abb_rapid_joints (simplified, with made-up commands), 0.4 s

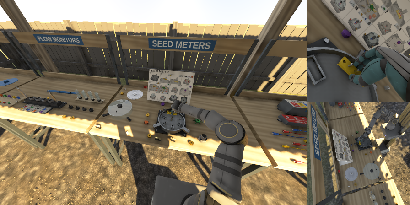R joints -155 -60 -119 85 -94 43 68, 630 133 44, 5 3 -100, 100 1 5, 19, tips 13 23 104, 20 54 105, 5 54 105. Torso joints 538. Base. Head 11 41. Camera 23 175 669, 74 14 -66, 18 -98 0
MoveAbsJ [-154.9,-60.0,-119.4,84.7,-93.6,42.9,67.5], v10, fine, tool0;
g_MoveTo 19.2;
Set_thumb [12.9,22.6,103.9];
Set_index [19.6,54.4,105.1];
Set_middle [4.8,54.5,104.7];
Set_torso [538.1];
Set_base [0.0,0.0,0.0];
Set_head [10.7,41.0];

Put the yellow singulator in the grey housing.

MoveAbsJ [-152.9,-60.4,-119.0,90.1,-106.3,41.6,78.7], v60, fine, tool0;
g_MoveTo 4.3;
Set_thumb [13.7,35.0,100.5];
Set_index [18.7,47.6,103.3];
Set_middle [4.6,47.9,102.0];
Set_base [-0.1,-0.1,0.0];
